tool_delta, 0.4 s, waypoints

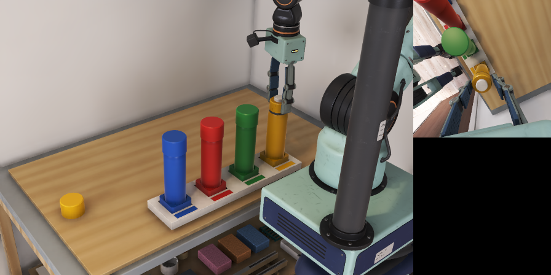R 197 646 1261, 0 100 0, -39 0 92, 57. Base. Camera 864, 1 52 86, 100 -1 0

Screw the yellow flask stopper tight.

R501500500500500412500 B500500500
